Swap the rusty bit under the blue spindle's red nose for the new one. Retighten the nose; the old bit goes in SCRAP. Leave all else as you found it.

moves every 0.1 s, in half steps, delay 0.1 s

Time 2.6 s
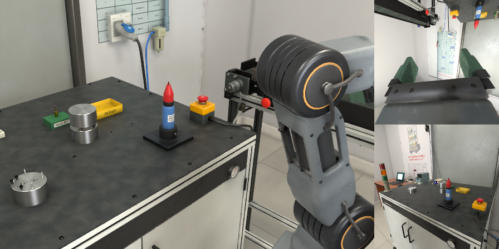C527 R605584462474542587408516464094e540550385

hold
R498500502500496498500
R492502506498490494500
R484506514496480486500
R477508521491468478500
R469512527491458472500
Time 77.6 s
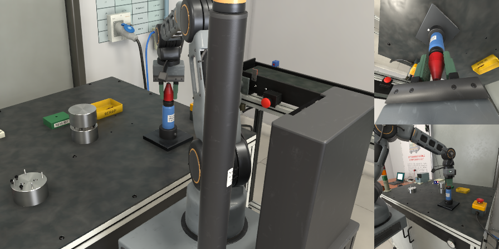C527 R491630552500600500400500495031e511550475

R496500501500620502500
R496500501501622504500
R496500501501624504500
R496500501503622504500
R496500501503622504500
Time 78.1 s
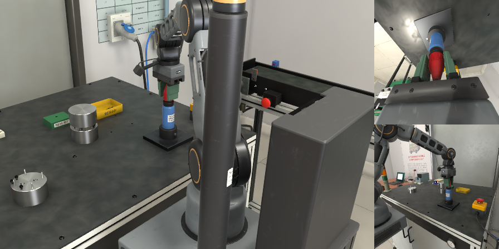C527 R491630552501600499444501583031e511551475

R496500501503620504500
R496500501503624504500
R496500501503622504500
R496500501503622504500
R496500501503622504500
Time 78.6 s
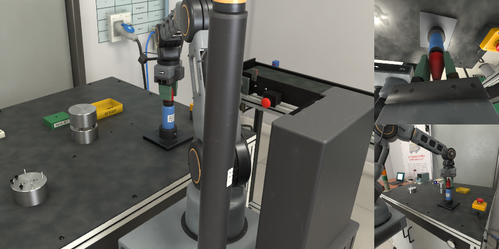C527 R491630552500600499550501586031e511551475

R496500501502622502500
R496500501502622502500
R496500501502622502500
R496500501503620504500
R496500501503622504500
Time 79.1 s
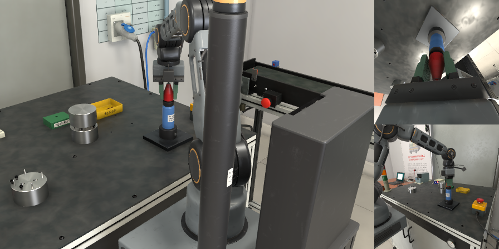C527 R491631552501600500600499492031e511551475

R496500501501620504500
R496500501501620504500
R496500501503622504500
R496500501503622504500
R496500501503622504500
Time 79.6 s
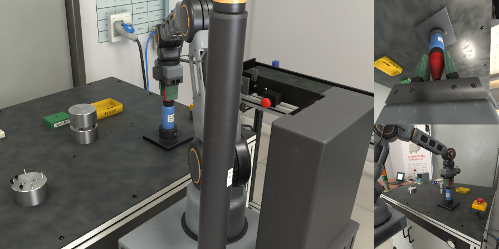C527 R491631552501600499536499407031e511551475

R496500501503620504500
R496500501505622503500
R496500501504622501500
R496500501502614502510
R496500501502574502508
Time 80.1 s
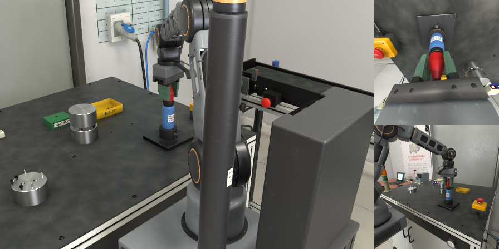C527 R491631552500600499432500427031e511551475

hold
hold
R498500500502502500500
hold
hold
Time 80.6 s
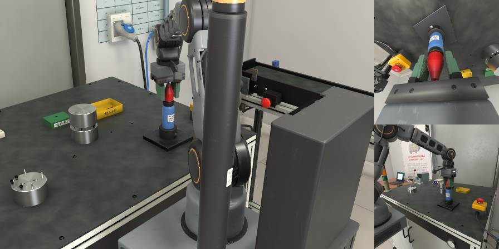C527 R490631552500600500412500452039e511551475

hold
R500500500500450500500
R500500500500400498500
R500500500500382498500
R500500500500382498500
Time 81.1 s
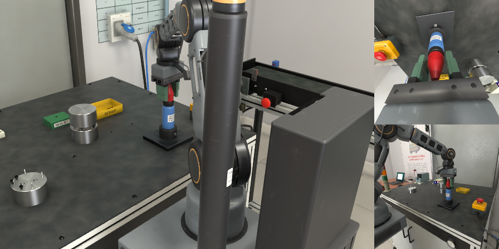C527 R490631552500600500444500417039e511551475

R500500500500382498500
R500500500500380498500
R500500500500382498500
R500500500500380498500
R500500500500380498500
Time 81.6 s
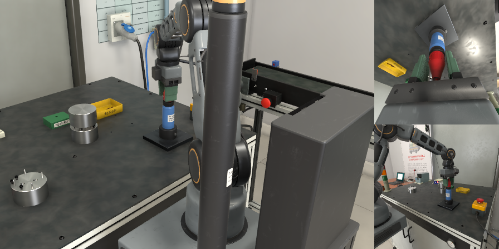C527 R490631552500600500550500413039e511550475

R500500500500382498500
R500500500500382498500
R500500500500382498500
R500500500500382498500
R500500500500380498500
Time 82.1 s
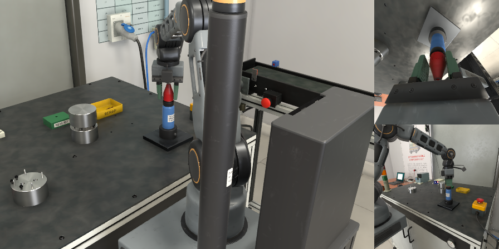C527 R490631552500600500600500507039e511550475

R500500500500380498500
R500500500500380498500
R500500500500382498500
R500500500500382498500
R500500500502382498500
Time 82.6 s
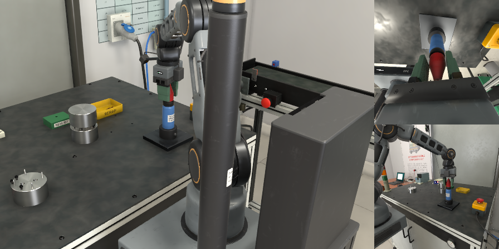C527 R490631552500600500537501593039e511551475

R500500500502380498500
R500498500500380498500
R500500500500382498500
R500500500500380498500
R500500500500382498500
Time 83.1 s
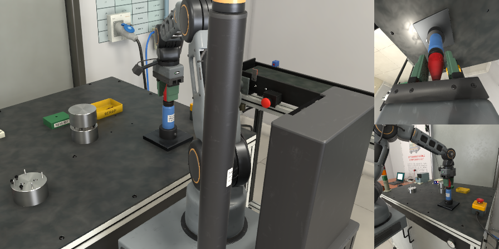C527 R490631552500600500432500574039e511551475

R500500500500382498500
R500500502500390498461
R500500500500428500500
R500500500
hold
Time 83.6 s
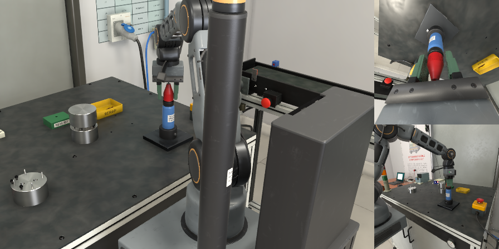C527 R490631552500600499400500496039e511551475

R500498500502500500500
hold
R496498501500500500500
hold
hold
R496500501500550500500
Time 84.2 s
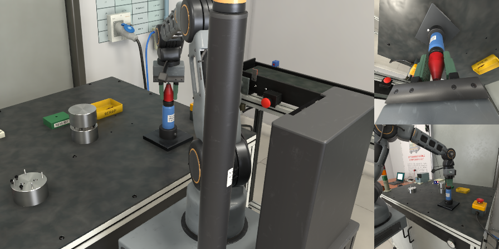C527 R491631552500600500400500495031e511551475

R496500501500600502500
R496500501500620502500
R496500501500622502500
R496500501501620504500
R496500501501622504500
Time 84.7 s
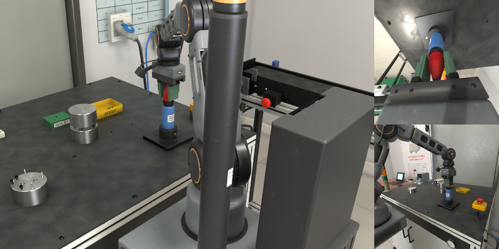C527 R491631552501600499435501576031e511551475

R496500501503622504500
R496500501503622504500
R496500501503620504500
R496500501503622504500
R496500501503622504500
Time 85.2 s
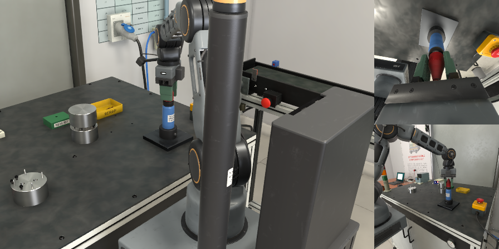C527 R491631552500600499540501591031e511551475

R496500501502622502500
R496500501502622502500
R496500501502622502500
R496500501502622502500
R496500501502622502500
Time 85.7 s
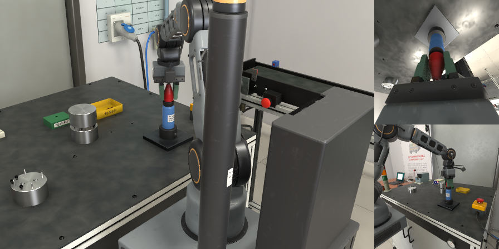C527 R491631552500600499600500503031e511551475

R496500501502620502500
R496500501503622504500
R496500501503622504500
R496500501503622504500
R496500501503620504500
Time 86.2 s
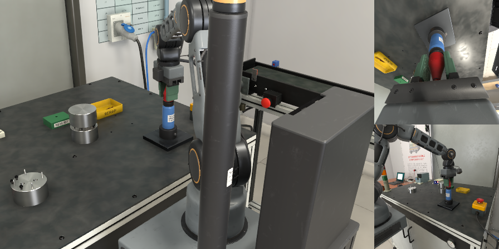C527 R491631552501600499546499411031e511551475

R496500501503622504500
R496500501503620504500
R496500501505622503500
R496500501504622501500
R496500501502614502510
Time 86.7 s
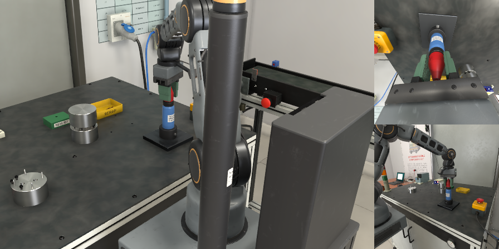C527 R491631552500600499441499420031e511551475

R496500501502572502508
R496500501502528500500
hold
hold
hold
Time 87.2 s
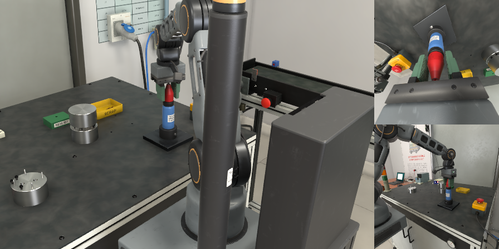C527 R490631552500600499412500452039e511551475

hold
hold
R500500500500450500500
R500500500500400500500
R500500500500382498500
R500500500500382498500
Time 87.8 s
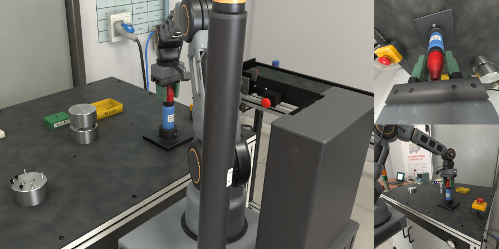C527 R490631552500600500435500424039e511551475

R500500500500382498500
R502500500500380498500
R500500500500382498500
R500500500500380498500
R500500500500382498500
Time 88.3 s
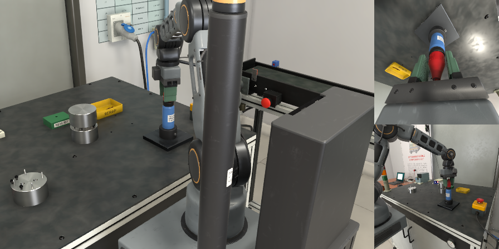C527 R490631552500600500540500408039e511551475

R500498500500382498500
R500500500500380498500
R500500500500382498500
R500500500500380498500
R500500500500380498500
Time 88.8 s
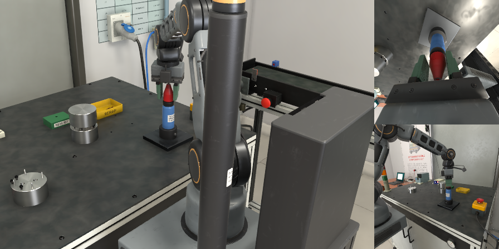C527 R490631552500600500600500496039e511551475

R500500500500380498500
R500500500500382498500
R500500500500382498500
R500500500500380498500
R500500500500382498500
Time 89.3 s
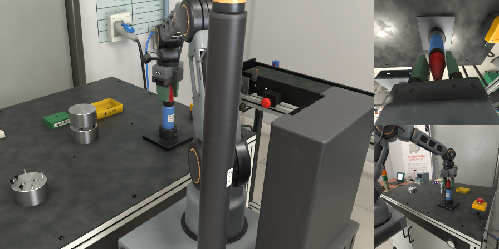C527 R490631552500600500547500588039e511551475

R500500500500382498500
R500500500500382498500
R500500500500380498500
R500500500500380498500
R500500500502380498500
